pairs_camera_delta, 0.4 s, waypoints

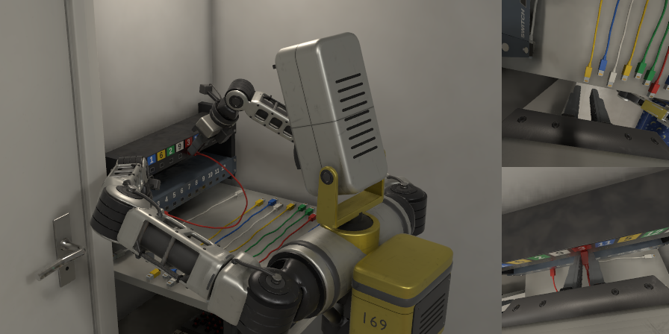R -140 -47 1811, -55 59 60, 52 -31 79, 13. L -236 193 1587, 6 88 46, 84 21 -50, 18. Base. Camera 832, 0 -93 -37

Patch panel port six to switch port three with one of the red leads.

R: position x=+2 y=+0 z=-2 rotation rx=+0.4 ry=-0.3 rz=+0.7 grip=+15 | L: position x=-1 y=+0 z=+0 rotation rx=-0.1 ry=+0.1 rz=-0.1 | base forward=+0 left=+0 turn_left=+0.0
